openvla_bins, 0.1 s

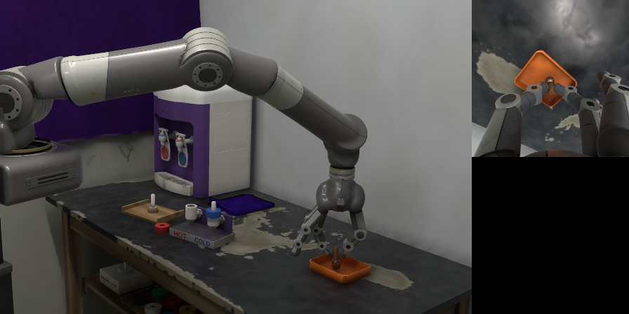R 242 220 1525, -3 97 24, -98 -8 20, 7, tips 0 -15 175, 30 95 176, 0 15 177, -30 95 176. Base. Camera 635, 2 -97 -24

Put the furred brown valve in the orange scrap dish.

128 129 128 128 128 128 0 128 128 128 128 128 128 128 128 128 128 128 128 128 128 128
